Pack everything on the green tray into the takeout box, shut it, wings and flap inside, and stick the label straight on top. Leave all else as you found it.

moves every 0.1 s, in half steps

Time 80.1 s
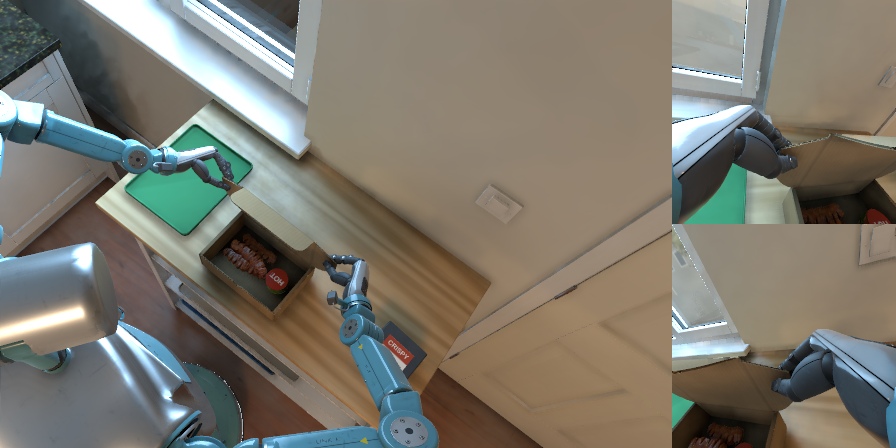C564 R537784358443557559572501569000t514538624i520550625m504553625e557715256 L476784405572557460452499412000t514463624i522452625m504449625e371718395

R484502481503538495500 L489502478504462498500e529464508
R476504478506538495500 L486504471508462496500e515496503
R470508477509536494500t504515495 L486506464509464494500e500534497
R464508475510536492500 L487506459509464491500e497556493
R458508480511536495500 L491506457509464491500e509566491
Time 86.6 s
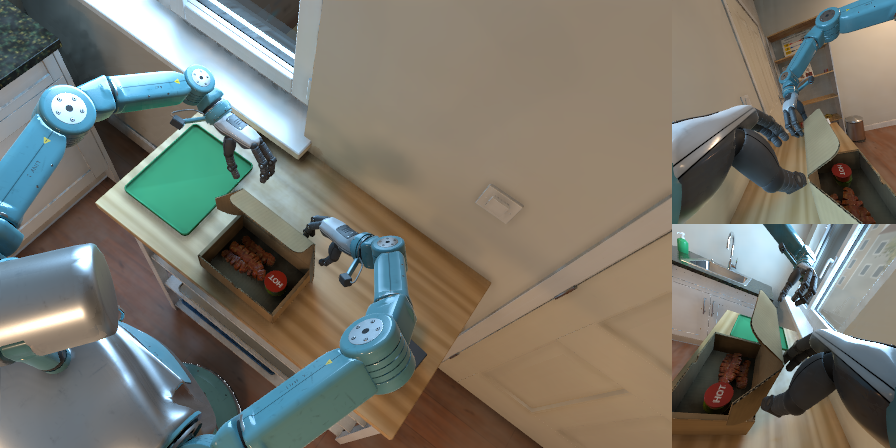C564 R529779364465594498453484587054t515512625i521582626m504581625e544698290 L489764399517583447410535526055t515488624i521418625m504418625e408711394

L490566493529492525500
L483566493528490522500e477482506
L480550493523490516500e475486507
L483534496516492511500e479492505
L490518498510496507500e488498504
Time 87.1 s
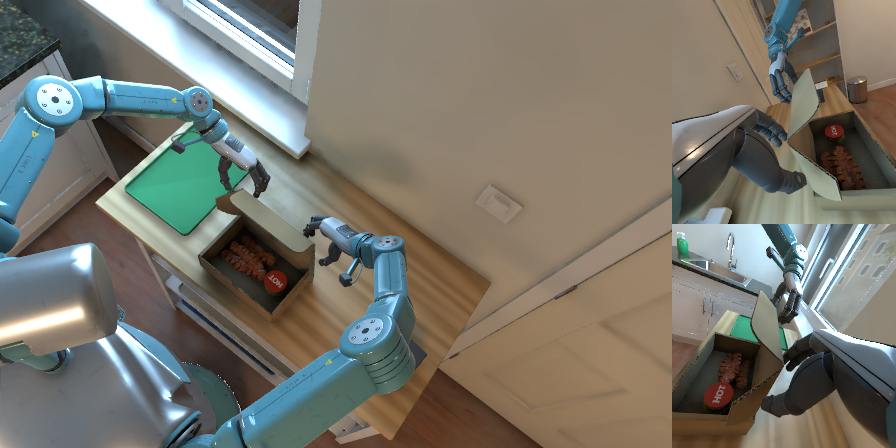C564 R529779364465594498453484587054t515512625i521582626m504581625e544698290 L485778398506594465404515524055t515488624i521418625m504418625e403706395

L497508498e492504501
L498502499502500501500e494502501
hold
hold
hold
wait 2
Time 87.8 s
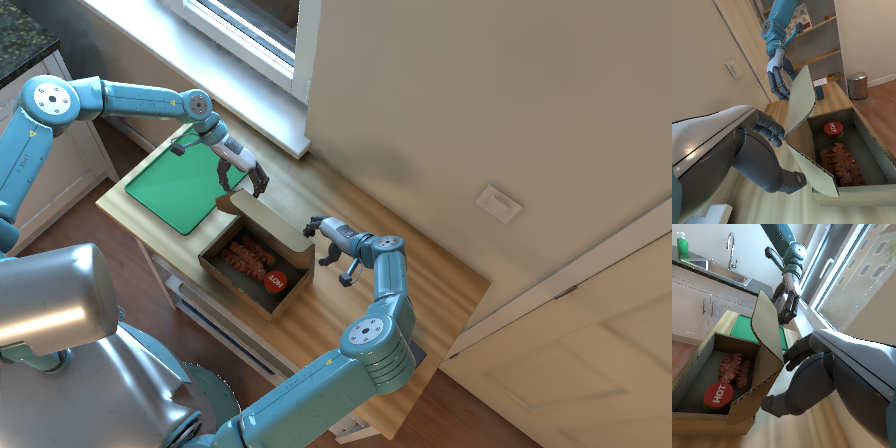C564 R529779364465594498453484587054t515512625i521582626m504581625e544698290 L484778398505594466404514524055t515488624i521418625m504418625e402707396

R500500497495508504500 L501500498493492503500
R498500496490516508500 L503502495488484506500
R496500492488522511500 L501502491484476506500
R491500491489528516500 L500500486481472503500
R487502494492532519500 L499502484480468501500
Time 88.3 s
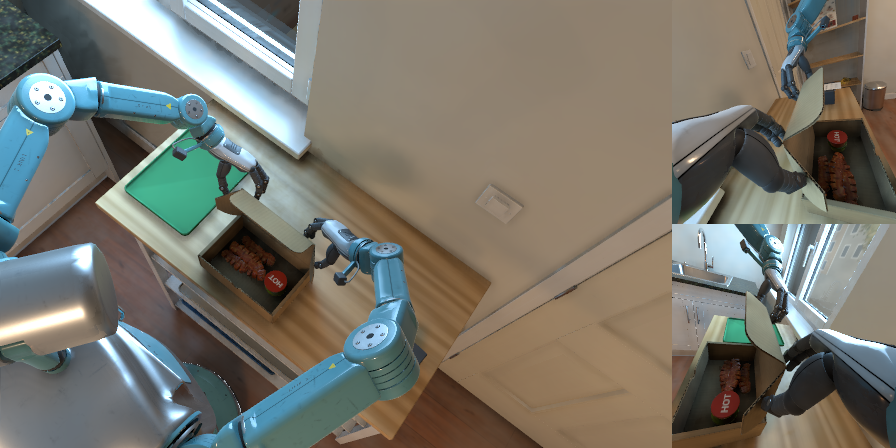C564 R527779363455589498471488595054t515512625i521582626m504581625e546697287 L485779396509589456401512504055t515488624i521418625m504418625e399707396

R482504495496530517500 L499504480482470497500
R474508492505526513500 L498508472487476491500t501499500
R466510486515520510500 L495512462495482482500
R464516475525508506500 L485518458504492473500
R468522465533498498500t501502500 L474524460510502468500t501498500
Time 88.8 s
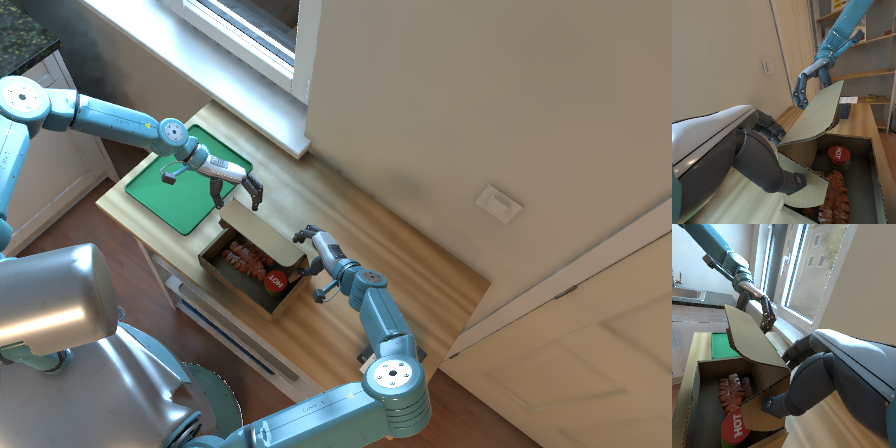C564 R519781359448584516488475596055t514511625i521582626m504581625e552703275 L483781387529584454404526487056t514489624i521418625m504418625e387712397

R473528462537492496500e525580425 L469528464511508466500
R475532463537490496500e514580439 L471532465513510468500t502498500
R477536467534488497500t502502500i500499500e504576452 L475538470513514468500i500501500
R480540469532484496500t501503499e498566472 L477542474513516468500
R484542474531480495500e494554488 L479542481515520471500t501498501
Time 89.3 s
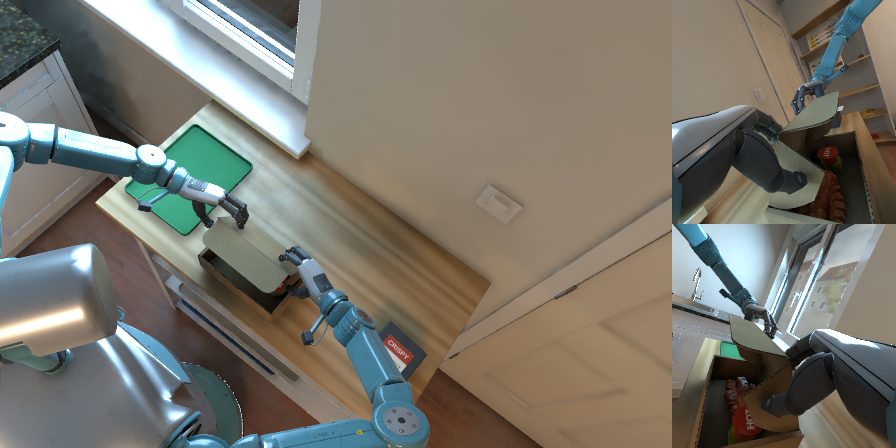C564 R513790351449578535476448582054t516513624i521582626m504581625e556722260 L477790379548578459415553503055t516488624i521418625m504418625e372733392

R485542480527478492500i501498499e492542501 L483540483516524477500
R489536488519474487500 L490534486519526487500i500502500
R491530491511472481500t500501500 L496528488521528495500t499498500
R492524494507472476500i500497500e495480543 L497524491523528499500i500501500
R492522494504474476500 L497522491523526502500t499495499i500503500m500501500
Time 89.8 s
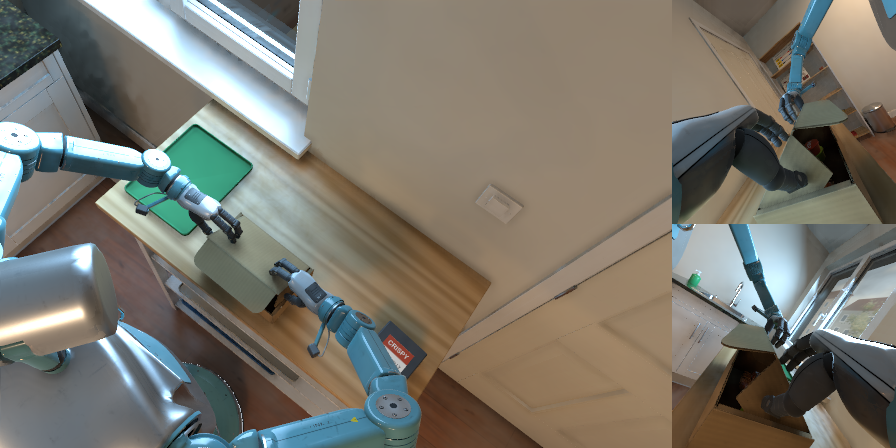C564 R510797348452581535450443565054t516513624i522582625m504581625e554726265 L474798376545581462425557532055t516488625i521419625m504418625e375739391

R492518497502480480500 L499518492520520502500t499493499i500503500m500502500
R495514497500486486500t499501501 L499512494515512503500t500493499i500504500m500503500
R497508498t499500501 L500506497t500495500i500504500
Ri499499501 L501502498502502501500t500497500m500502500
Rt500499500 Lt500498500i500503500
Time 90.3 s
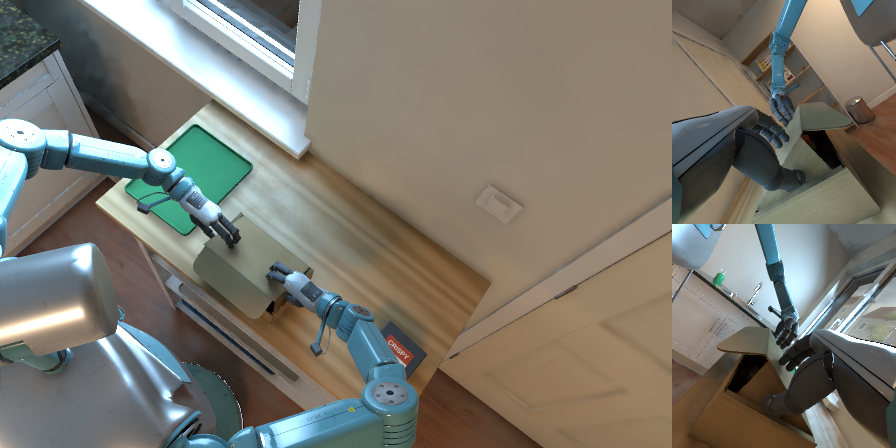C564 R510800347456584531440447560053t515513625i521580626m504581625e553723270 L474800375541584466427553543049t516485625i521421625m504421625e378738391

Lt500498500i500502500
R502498501498500499500 L502498501t501499500i500501500
R508486503493506503500 L501486508497494505500t500499500
R514472508487514505500 L503472517492486511500m500499500
R524462512483520507500i501500499 L506462523489482516500m499500500
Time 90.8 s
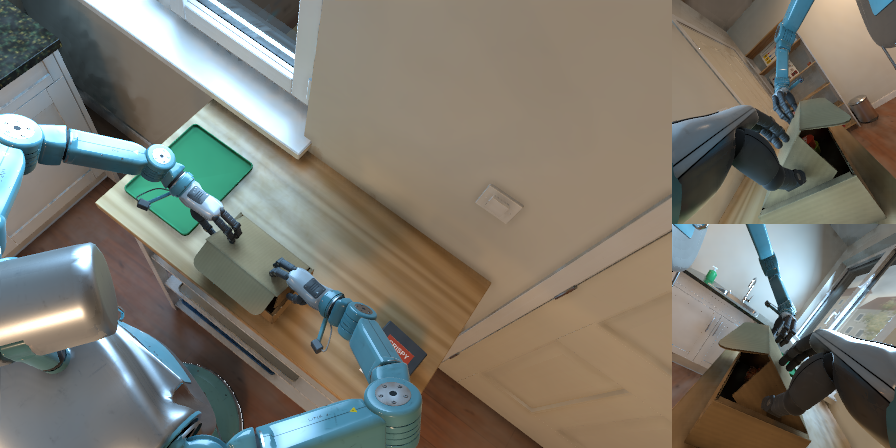C564 R512796348456585528446450568053t515512625i521580626m504581625e554720269 L474796378538585465421550536049t516485625i521421625m504421625e378735392

R527458517481520506500 L508458527487480518500t499502500i500498500m500497500
R529458518482516505500 L510456531491484516500t499503500i500497500
R531462522486512502500i500501500 L507458532494486513500
R542482541491504499500 L497458522489484512500
R547506565497496493500 L487456508482480512500
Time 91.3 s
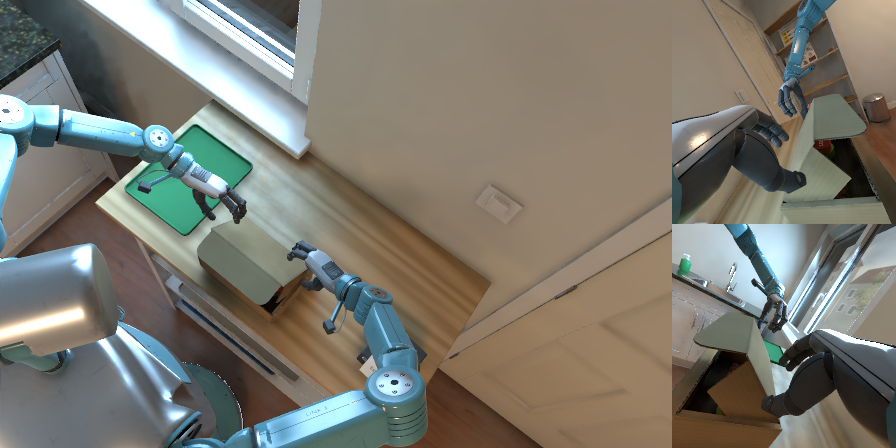C564 R521788355457588522454458578054t515512625i521581625m504581625e554711273 L475785384533587462411542518054t515488625i521419625m504419625e377724395

R535530583504492488500 L483450493478478511500
R515548591505490482500 L485444480478476511500
R495560587508488474500 L494446464478474511500
R481566579511486471500 L505456455478474511500
R467570558513484468500 L521472446477474508500
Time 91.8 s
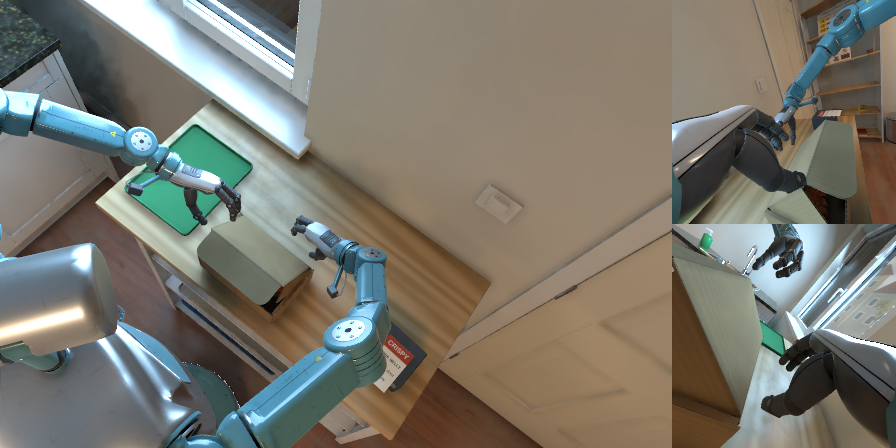C564 R523802377473593524438464570054t515512625i521581625m504581625e540723295 L474772376534581452406533489054t515488625i521419625m504419625e370713395

R460570536513484468500 L534486441475472507500
R465558515509488472500 L540502435477472506500
R474542502507492480500 L544512438478472504500
R485524497504496488500 L544524440478472504500
R494512498502498494500 L539528447478472504500
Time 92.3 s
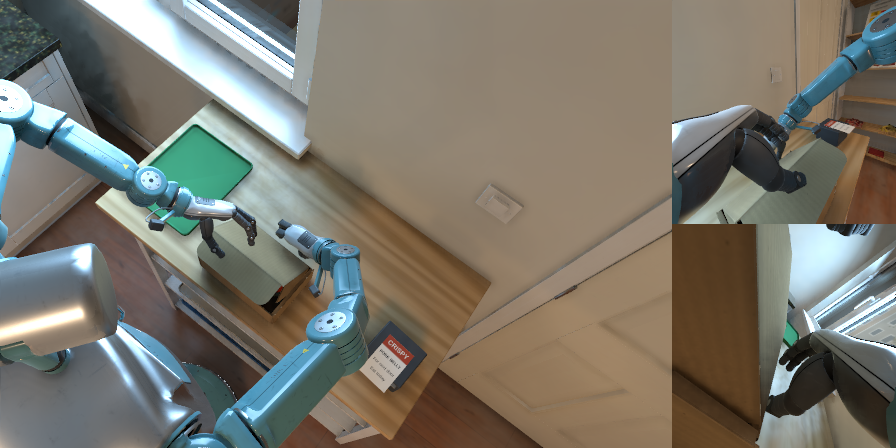C564 R516814380488595528426473562054t515512625i521581625m504581625e534730300 L485774359544572446412522459054t515488625i521419625m504419625e379715397

R498504499 L528526463482478502500
L515520479487484501500
L507512490494492501500
L503504495497496500500
L502502501
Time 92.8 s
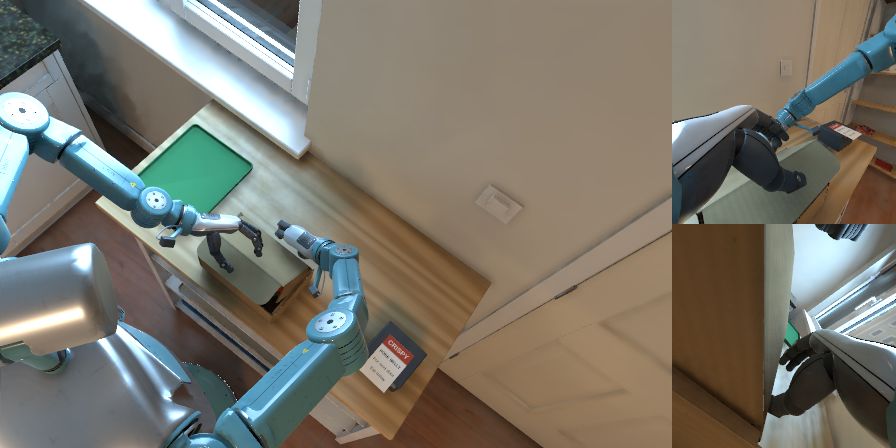C564 R516814380489595528426473561054t515512625i521581625m504581625e534730300 L488777355548568445416517448054t515488625i521419625m504419625e383723396

hold
hold
L500500500
L498502499
R496500495 L495518494503500495500
R494500491 L491534489508500489500e480556486
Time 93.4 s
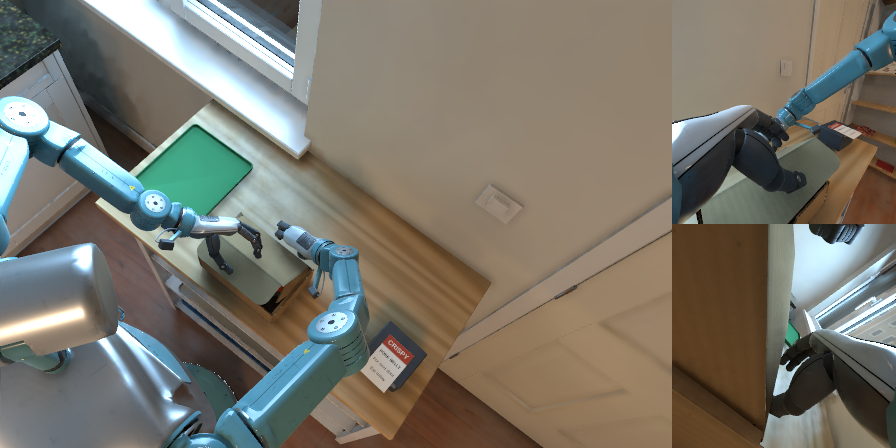C564 R516814379488595528426473561054t515512625i521581625m504581625e534729300 L488780354550568446417520448054t515488625i521419625m504419625e382725395

R492498490 L489538488511500484500e473570479
R494498491 L492532490512500479500e468574473
R496500495 L495530494513500478500e463580462
L495532497514500476500e462584454
L499532502512498479500e466578452
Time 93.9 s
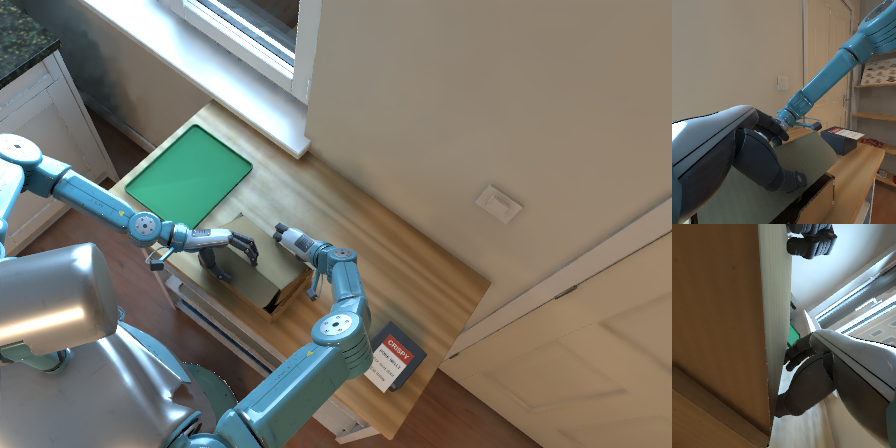C564 R515814378489595528426473561054t515512625i521581625m504581625e536728299 L486788353562563454423542452055t516488625i521419625m504418625e374745387

L503532507510498485500
L510528514505500493500t499499500
L513522519499500502500
L518516520495500507500t498498499
L516514519495500511500t498497499
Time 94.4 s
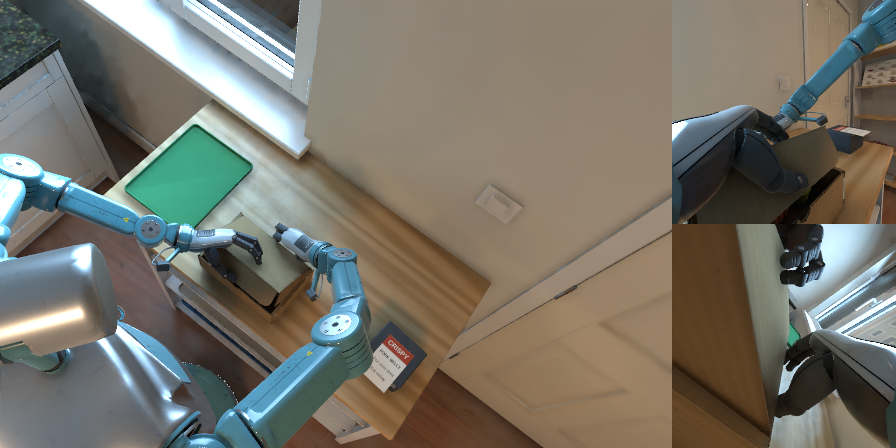C564 R515814378488595528426473561054t515512625i521581625m504581625e536728299 L489794356563562454423543453057t517490624i521419625m505418625e373754382

Ri500501501 L513514516496498509500t497496499
L509514511497498505500t497495500m499502501
L504520505499500502500
L502526501501500498500t496495500
L498530499503500495500t497494500m499504500
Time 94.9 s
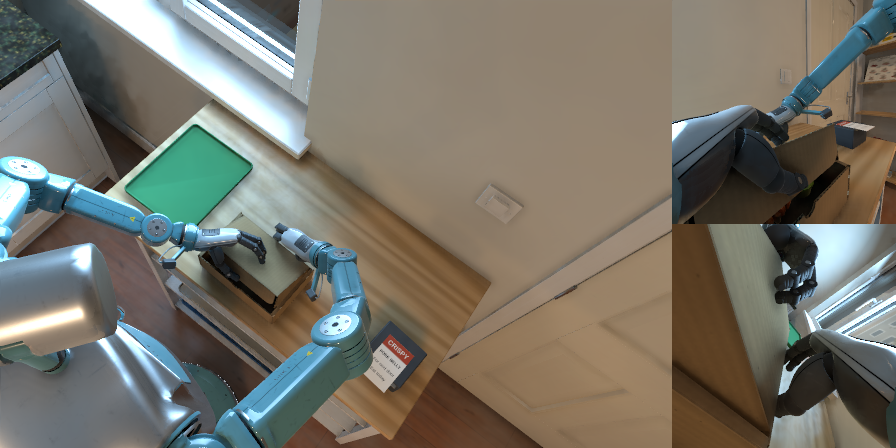C564 R515814378488595528426473561054t515512624i521582626m504581625e536728299 L490798358562563454423541452058t515491624i521419625m504416626e375755381

Ri500500499 L497532498503500495500t497493500
Rt501500500 L497524498m499505499
Ri501500499 Lt498492500m499506499
Ri501500500 L500508503t499492500m498508499
Rt502500500i501500500 Lt499491499
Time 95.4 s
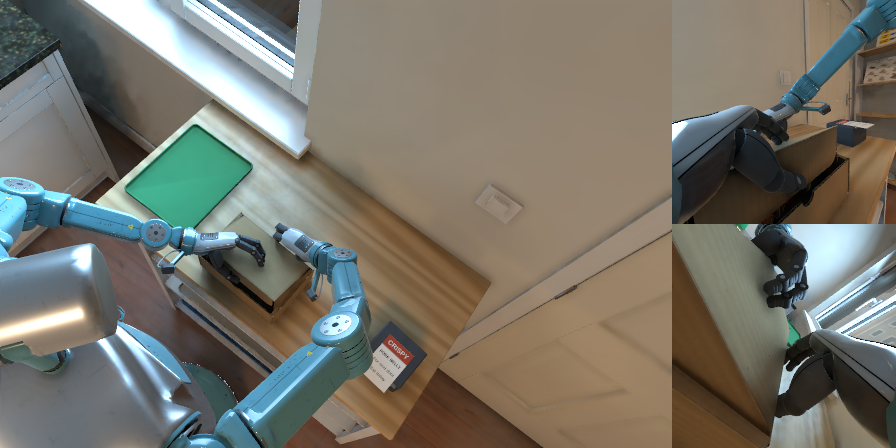C564 R515814378488595528426473561054t515512624i521581625m504581625e535728299 L490801357564562455424544452058t514490625i521419625m505415626e372762374

Lm498509499
Lt500496500i500496500m498505499
L498510496494500508500t500499500i500494500m497503499
Rt502500499 L497516491490500518500t501500500
L494518491486502524500t501500500m498503500
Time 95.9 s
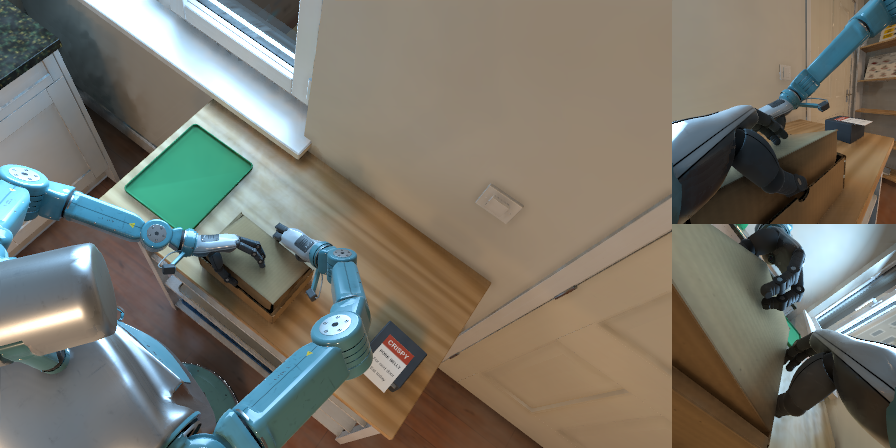C564 R515814378489595528426473561053t515513624i521581625m504581625e536728299 L489802356560564452421537451064t514492624i521413625m503413625e375758379

L495520494483502527500
L493526495484500523500
Rt501499501 L493528495489500516500t500498500
Rt500499501 L493522495
Lt501500500
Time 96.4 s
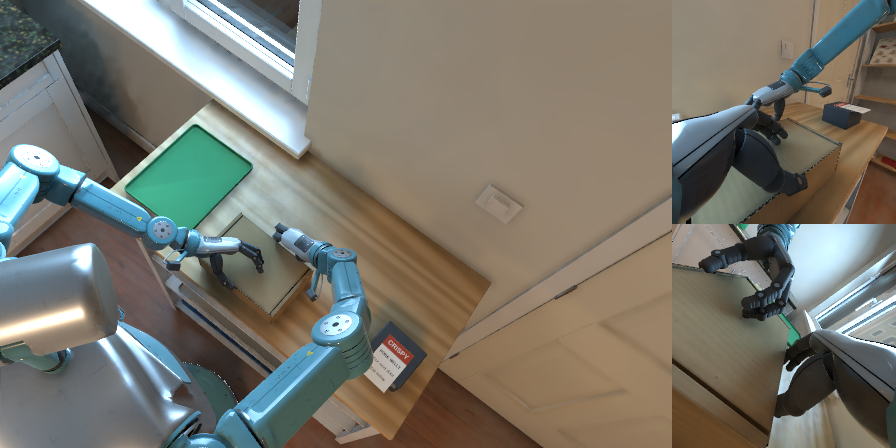C564 R515814378488595528426473561054t516512624i521581625m504581625e536728299 L488807355551567446417522448063t515491624i521413625m503413625e381750385

Lt500502500
Lt500502500m500503500
Rt500502500i500498500m500498500 L497504498500502503500t500502500
R512492504502506501500t499505500i500495500m500495500 L488488504507502505500
R526482508503514502500m500495500 L473470511514502505500t500501500
R541472507505524503500t500505500i500495500m500495500e525478478 L454460527523502506500m501500500e482420536
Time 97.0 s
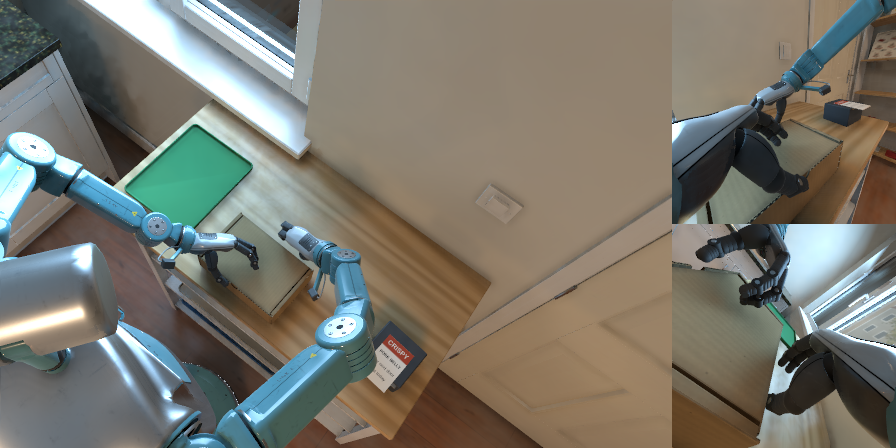C564 R519812379489595530431471566046t515516624i521577625m504577625e537728297 L484804357549572451416524451064t515493624i521413625m503416625e380745388

R552468499508530503500t500504500i500495500m500495500e536474466 L436464536528504509500m501498500e465412532
R556470483509536504500t500504500e547484443 L426468546528506509500m500497500e451418522
R552474471511536505500t500501500i500499500m500499500 L425474552528506509500m500498500e442428510
R545478456511536505500t500508499i499496499m500497499 L424478557528506509500e437438500
R541480448511536505500t500501500i499500500m500499500 L426482558526506508500e437446493
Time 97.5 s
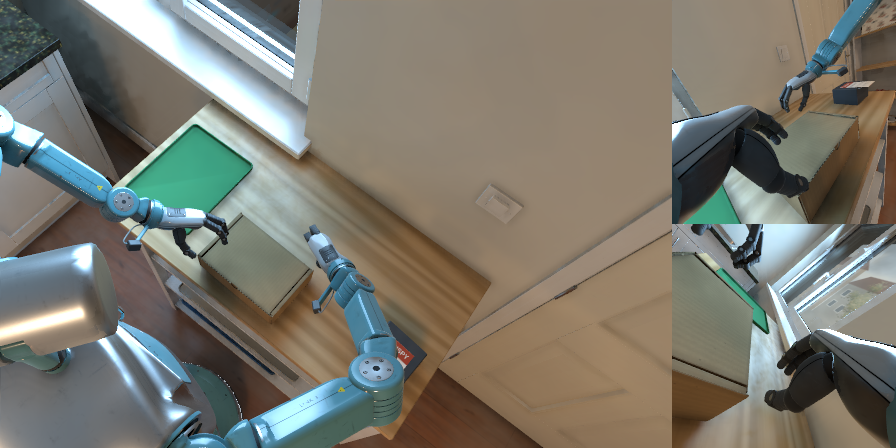C564 R532804372497591540456462582034t515522624i521571625m504572625e549726280 L464797371541586470412528461065t515493624i521413625m504413625e367725393

R538482441513536506500t500505499i500497500m500498500 L426486561526506508500e436450487
R535486436513534506500t500498500i500501500m500501500 L426488561526506508500e433458480
R534488434511534505500i500501500m500501500 L427488559524506507500e437466475
R531490434511534505500 L429488556524506507500e441468473
R531492434511534505500 L442490548521504505500e456476476
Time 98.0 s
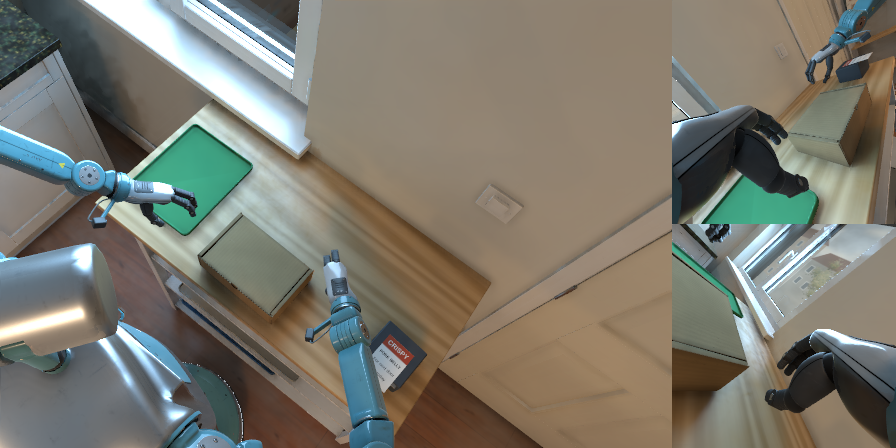C564 R541800356507587549486453587035t515522624i521572625m504572625e549745247 L445793387535593489409531472065t515493624i521413625m504413625e349714387

R530492433511534505500 L458494536517502504500e465484480
R528492432512534504500 L475498522509502504500
R526494431514536505500
R528496429513536506500 L498500503
R527496426513536506500
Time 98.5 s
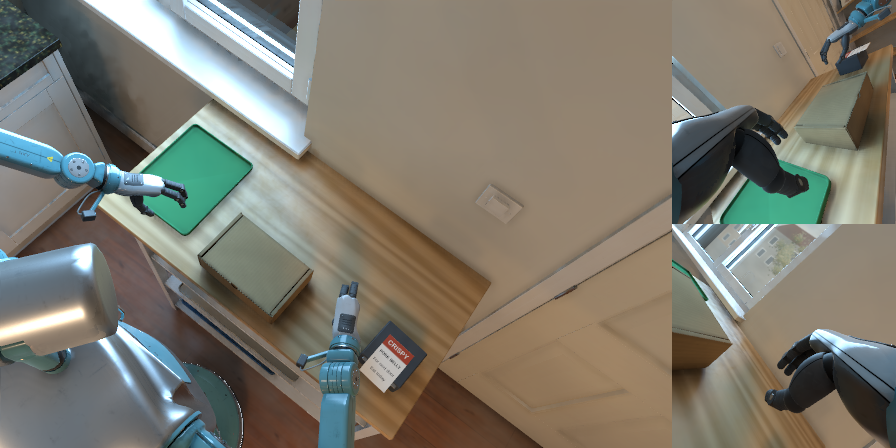C564 R549798337519583553515444582036t515521624i521572625m504572625e530762222 L440793391533594494408531475065t515493624i521413625m504413625e345712385

R527496426511536505500
R527496426511538505500
R523498436511534505500
R517500451509526504500
R511500471505516503500
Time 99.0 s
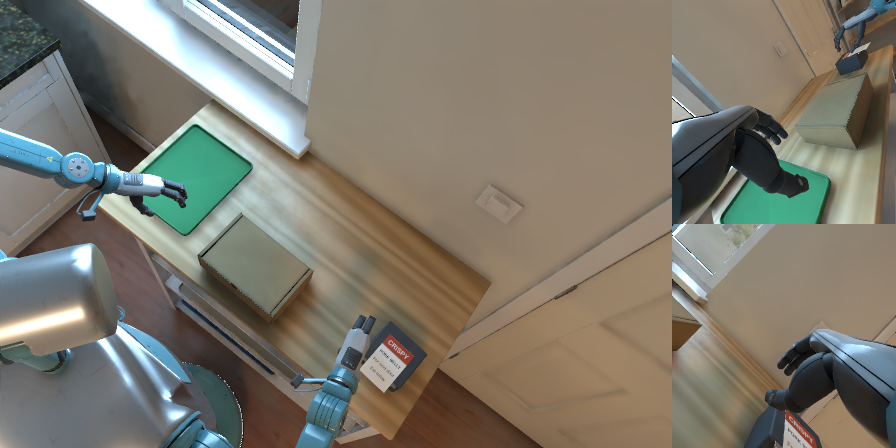C564 R555797320530579553538439569036t515521624i521572625m504572625e504773212 L440793391533594494408530475065t515493624i521413625m504413625e345712385

hold
hold
R499500502
hold
B500500494
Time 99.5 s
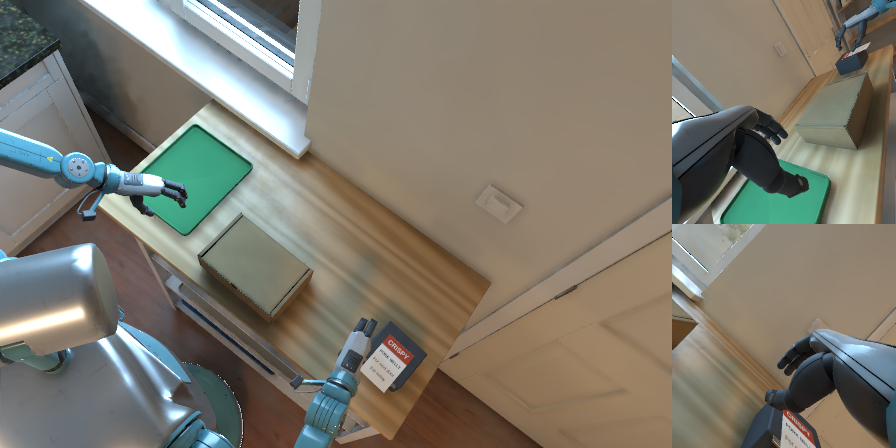C564 R556797319530579553539439569036t515521624i521572625m504572625e501774212 L440793391533594494408530475065t515493624i521413625m504413625e345712385

B500500479
B500500461
B500500449
B500500446
B500500452
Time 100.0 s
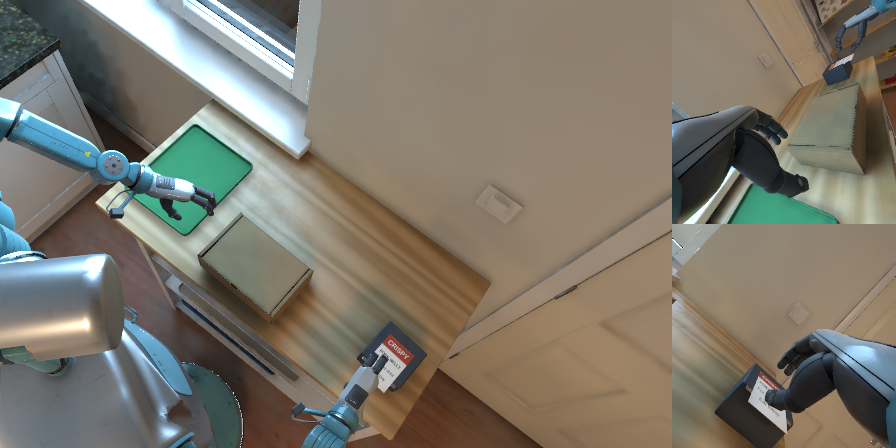C564 R561797298539579547550439561036t515521624i521572625m504572625e491774202 L459793388531594488405530491065t515493624i521413625m504413625e361712396

L500500500 B500500466
B500500484
hold
hold
hold
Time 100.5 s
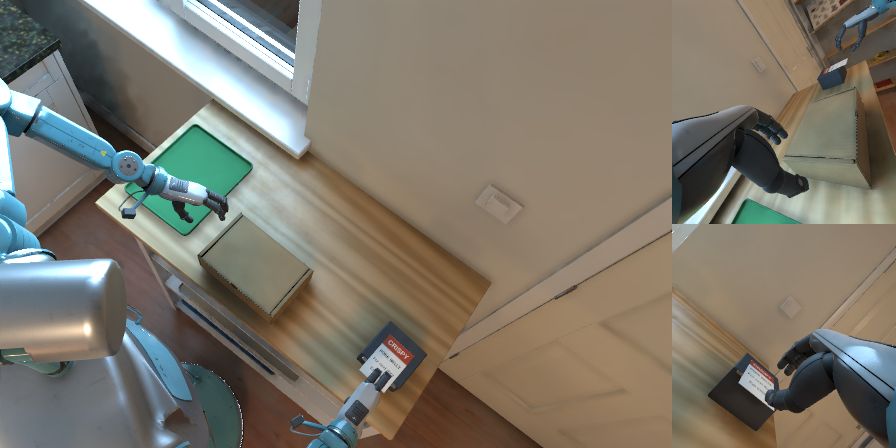C564 R561797292541579546553439559036t515521624i521572625m504572625e486774198 L464793387531594487405530495065t515493624i521413625m504413625e369712400

hold
R500522500
R500544500
R500548500
R500538500
